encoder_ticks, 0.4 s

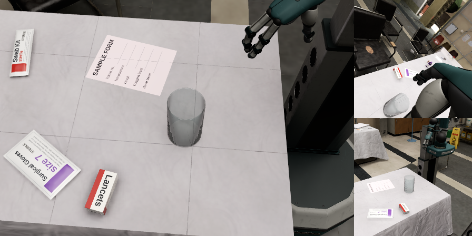R joints 68 -16 132 27 1, 221 -356 441, 1 0 -100, 36 -93 0, 96, tips 15 -12 123, 21 106 124, 4 106 125. Torso joints 712. Camera 721 -520 986, -51 -3 -86, -7 100 1
2821,1867,3551,2353,2063,96,15,-12,123,21,106,124,4,106,125,712

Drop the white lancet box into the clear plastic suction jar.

2832,2054,3485,2216,2143,96,15,-12,123,21,106,124,4,106,125,712
